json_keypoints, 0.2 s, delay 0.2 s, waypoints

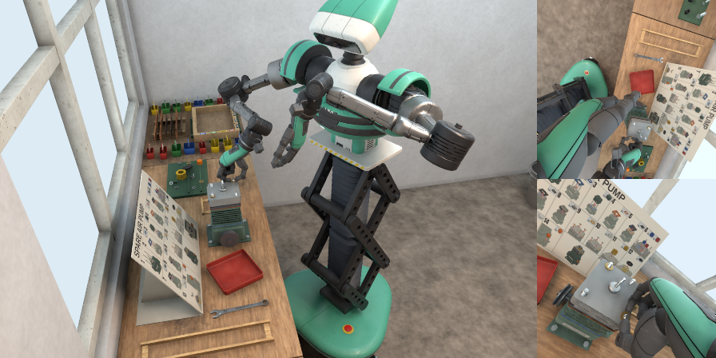R 391 -165 192, 1 1 -100, 86 -51 0, 5, tips 18 33 106, 18 60 108, 7 45 64, -10 42 58, -22 41 53. L 417 76 455, 39 -82 -41, 11 -40 91, 10, tips 69 -88 87, 29 -109 120, 5 -116 127, -18 -110 121, -41 -93 104. Base. Camera 1068 918 1057, -50 -66 -56, -78 63 -4
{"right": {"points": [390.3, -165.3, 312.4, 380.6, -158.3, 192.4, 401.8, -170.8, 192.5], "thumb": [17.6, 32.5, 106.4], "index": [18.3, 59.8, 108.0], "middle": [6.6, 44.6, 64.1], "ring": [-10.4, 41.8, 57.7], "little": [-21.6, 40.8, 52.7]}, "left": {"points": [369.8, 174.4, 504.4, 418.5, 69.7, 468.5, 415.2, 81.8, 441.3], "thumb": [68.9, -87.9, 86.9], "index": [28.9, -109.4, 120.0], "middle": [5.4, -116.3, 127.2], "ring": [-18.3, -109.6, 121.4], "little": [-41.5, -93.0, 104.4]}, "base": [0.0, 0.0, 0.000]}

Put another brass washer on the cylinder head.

{"right": {"points": [390.4, -165.3, 307.9, 382.4, -159.2, 187.9, 400.3, -169.8, 187.9], "thumb": [17.0, 35.5, 104.5], "index": [19.2, 54.8, 105.7], "middle": [6.6, 44.7, 64.1], "ring": [-10.6, 42.0, 57.4], "little": [-21.2, 40.7, 52.7]}, "left": {"points": [369.6, 173.9, 504.1, 418.7, 69.4, 468.2, 415.4, 81.3, 441.2], "thumb": [68.3, -87.2, 86.9], "index": [28.8, -109.6, 120.0], "middle": [5.4, -116.5, 127.2], "ring": [-18.4, -108.8, 121.8], "little": [-41.3, -92.6, 104.5]}, "base": [0.7, 0.3, -0.001]}
